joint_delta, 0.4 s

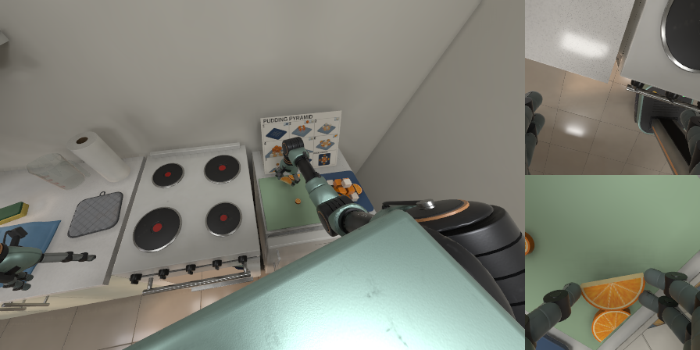R joints 22 14 69 12 -92 -32, 533 -348 56, 0 -1 -100, 89 45 0, 57, tips 0 -39 145, 12 38 147, -12 33 147. L joints 3 60 108 62 -102 105, 419 457 244, 0 0 -100, 0 -100 0, 126, tips 0 75 145, 12 -74 147, -12 -74 147. Torso joints 888. Base. Head -24 54. Camera 121 -29 790, 54 -24 -81, -41 -91 0

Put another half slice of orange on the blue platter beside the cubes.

R471648479640531253485t500503500i500497499m500497499 L501499500499499500500 B500500500
